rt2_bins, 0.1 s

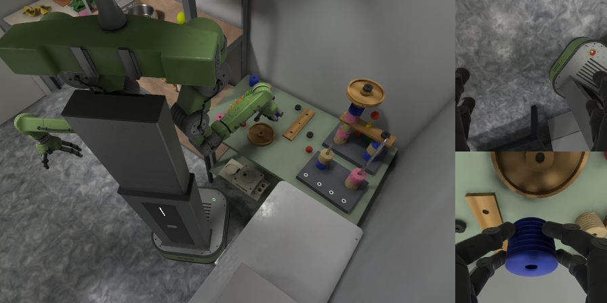R 365 -430 888, 37 -23 -90, 55 84 1, 27, tips 18 -24 145, 18 20 143, -18 34 146, -18 -35 146. L 11 509 890, 0 0 -100, 51 -86 0, 126, tips 18 74 147, 18 -74 147, -18 -74 147, -18 74 147. Base. Camera -546 -357 1942, 53 9 -84, 12 -99 -3

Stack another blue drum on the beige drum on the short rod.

0 117 115 136 129 128 119 200 128 128 128 128 128 128 128 128 128 128 128 128 128 128 128 128 128 128 0 128 128 128 128 128 128 128 128 128 128 128 128 128 128 128
